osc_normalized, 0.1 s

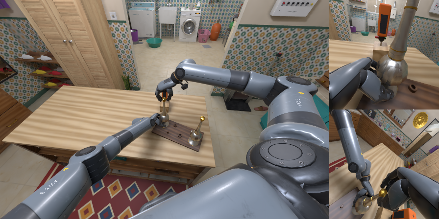R 577 -205 269, 0 0 -100, 49 87 0, 24, tips 17 26 123, 25 67 124, 6 66 124, -13 40 66. L 583 -198 27, -25 -64 -73, -95 29 7, 25, tips 22 -18 124, 26 -74 124, 6 -44 69, -13 -42 61. Base. Camera 118 -27 740, 61 -24 -75, -37 -93 0

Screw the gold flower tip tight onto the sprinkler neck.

[-0.001, 0.003, -0.002, 0.002, 0.005, -0.073, 0.61, 0.000, 0.000, 0.000, -0.001, -0.008, 0.000, 0.000, -0.013, 0.000, 0.000, 0.000, 0.000, 0.000, 0.000, 0.000, 0.000, 0.000, 0.000, 0.80, 0.000, 0.000, 0.000, 0.000, 0.000, 0.000, 0.000, 0.000, 0.000, 0.000, 0.000, 0.000, 0.000, 0.000, 0.000]
